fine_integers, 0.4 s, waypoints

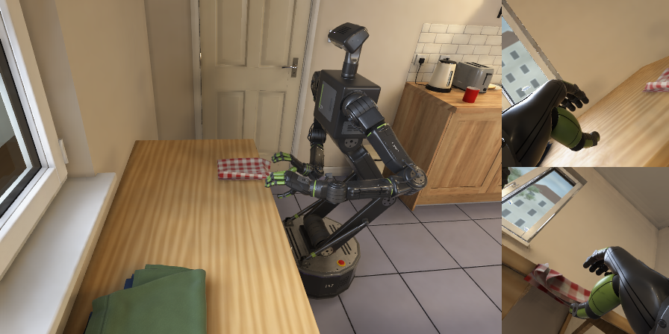R 316 60 807, 97 3 -25, 25 2 97, 69, tips 15 5 124, 21 89 125, 4 89 125, -13 90 122, -27 88 110. L 410 383 914, 67 -33 -66, -60 29 -75, 54, tips 15 -12 124, 21 -82 125, 4 -82 125, -13 -82 121, -28 -84 109. Base. Camera 690 1320 1574, -17 -85 -51, -99 16 5
31639,6031,80655,13619,14226,10941,6910,1463,486,12428,2106,8893,12514,373,8898,12506,-1253,8956,12161,-2708,8790,10953,41009,38349,91388,-13415,21400,-9646,5447,1496,-1218,12415,2135,-8170,12509,400,-8159,12524,-1287,-8196,12145,-2811,-8419,10926,0,0,0

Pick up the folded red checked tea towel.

33071,5950,79247,13579,13622,10888,6921,1458,459,12427,2102,8870,12513,377,8830,12510,-1247,8898,12161,-2787,9148,10815,41028,38354,91369,-13423,21410,-9646,5470,1520,-1274,12413,2132,-8191,12509,402,-8176,12526,-1281,-8144,12149,-2793,-8338,10924,-15,-4,-1
